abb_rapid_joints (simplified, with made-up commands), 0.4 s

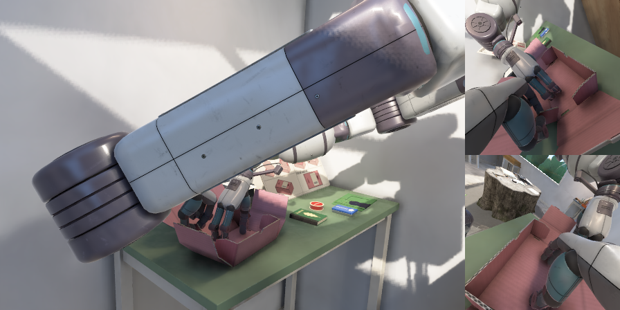R joints 69 34 -88 82 103 -53 -65, 623 -32 822, 0 0 -100, -18 98 0, 81, tips 22 8 153, 30 110 154, 6 107 153. L joints 57 40 -68 95 68 -52 -39, 659 89 857, 22 11 -97, -16 98 8, 0, tips 24 -47 133, 28 -66 136, 9 -54 85. Torso joints 565. Base. Camera -67 669 1267, 69 -69 -21, -70 -71 3
T_ROB_R: MoveAbsJ [69.4,33.5,-87.9,81.6,102.9,-53.2,-65.4], v10, fine, tool0;
T_ROB_R: g_MoveTo 80.5;
T_ROB_R: Set_thumb [22.2,7.5,153.4];
T_ROB_R: Set_index [30.4,109.7,154.2];
T_ROB_R: Set_middle [6.2,107.1,153.5];
T_ROB_L: MoveAbsJ [56.8,40.4,-68.4,94.8,68.3,-52.0,-39.1], v10, fine, tool0;
T_ROB_L: g_MoveTo 0.0;
T_ROB_L: Set_thumb [24.2,-47.3,132.6];
T_ROB_L: Set_index [27.6,-65.5,136.3];
T_ROB_L: Set_middle [8.9,-53.8,84.5];
Set_torso [565.3];
Set_base [0.0,0.0,0.0];

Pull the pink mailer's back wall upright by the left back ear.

T_ROB_R: MoveAbsJ [70.0,33.1,-89.1,81.3,100.6,-52.7,-63.9], v50, fine, tool0;
T_ROB_R: g_MoveTo 82.6;
T_ROB_R: Set_thumb [21.5,6.4,153.4];
T_ROB_R: Set_index [30.1,109.0,154.6];
T_ROB_R: Set_middle [6.2,110.1,154.6];
T_ROB_L: MoveAbsJ [53.3,43.6,-69.6,103.7,53.2,-47.4,-30.9], v100, fine, tool0;
T_ROB_L: Set_thumb [27.1,-66.5,120.8];
T_ROB_L: Set_index [32.9,-43.1,119.8];
T_ROB_L: Set_middle [8.9,-53.9,79.9];
Set_torso [562.4];
Set_base [-0.1,0.1,0.0];
